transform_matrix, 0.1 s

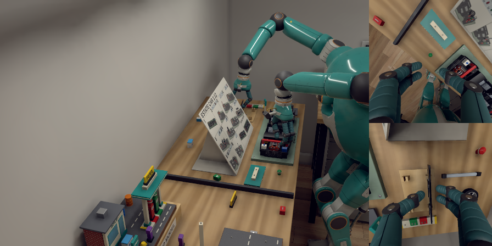R 508 -244 876, 9 -3 -100, 97 -24 10, 22, tips 0 -20 145, 12 19 146, -12 19 146. L 391 283 972, 0 0 -100, 42 -91 0, 34, tips 0 26 145, 12 -25 146, -12 -25 147. Base. Camera 640 1535 1688, 8 -89 -46, -100 -6 -6
right matrix: 0.243 0.966 0.092 0.508 0.970 -0.241 -0.026 -0.244 -0.003 0.095 -0.995 0.876; gripper: 0.022; thumb: 0.000 -0.020 0.145; index: 0.012 0.019 0.146; middle: -0.012 0.019 0.146
left matrix: 0.909 0.416 -0.001 0.391 0.416 -0.909 -0.002 0.283 -0.002 0.001 -1.000 0.972; gripper: 0.034; thumb: 0.000 0.026 0.145; index: 0.012 -0.025 0.146; middle: -0.012 -0.025 0.147
base: 0.000 0.000 0.000

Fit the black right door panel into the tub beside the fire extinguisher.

right matrix: 0.242 0.966 0.093 0.507 0.970 -0.241 -0.025 -0.250 -0.002 0.097 -0.995 0.865; index: 0.012 0.018 0.146
left matrix: 0.909 0.416 -0.001 0.390 0.416 -0.909 -0.002 0.283 -0.002 0.001 -1.000 0.972; thumb: 0.000 0.027 0.146; index: 0.012 -0.024 0.146
